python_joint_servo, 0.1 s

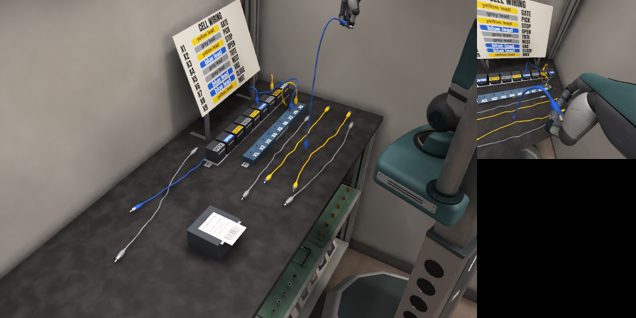R joints 5 -13 108 62 29, 450 -7 469, -15 31 -94, 83 -47 -29, 1, tips 18 35 106, 19 57 107, 6 45 63. Torso joints 730. Base. Camera -352 1096 1027, 59 -50 -63, -64 -77 0
arm.servo_j([0.095, -0.219, 1.891, 1.076, 0.512])
arm.gripper.move(0.001)
arm.move_thumb(0.018, 0.035, 0.106)
arm.move_index(0.019, 0.057, 0.107)
arm.move_middle(0.006, 0.045, 0.063)
torso.move(0.730)
base.move(0.000, 0.000, 0.000)

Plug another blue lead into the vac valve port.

arm.servo_j([0.231, -0.234, 1.907, 1.089, 0.526])
arm.gripper.move(0.000)
arm.move_thumb(0.020, 0.051, 0.097)
arm.move_index(0.022, 0.042, 0.098)
